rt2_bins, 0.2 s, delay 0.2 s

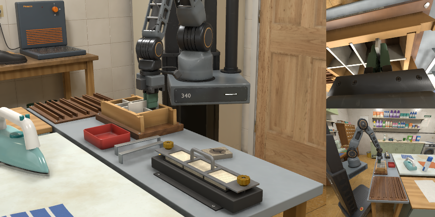R 345 -183 73, 1 -1 -100, 84 54 0, 5. Base. Camera 1791 -193 460, -96 3 -27, 4 100 -2

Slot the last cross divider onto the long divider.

0 128 128 123 128 128 128 255 128 128 128
